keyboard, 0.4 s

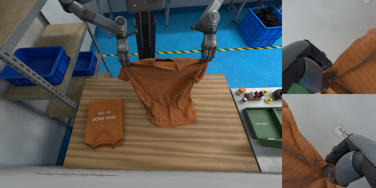R -130 582 538, 2 91 -42, 5 -42 -90, 0, tips 17 46 120, 25 59 125, 6 59 125, -13 51 121. L 316 582 531, -6 90 -43, 8 43 90, 0, tips 18 -46 120, 25 -60 125, 6 -59 125, -13 -52 121. Base. Camera 957, -7 87 48, 100 8 0

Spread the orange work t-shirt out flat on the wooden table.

R> a3 r66 s19 k2 L> a3 r66 s19 k2
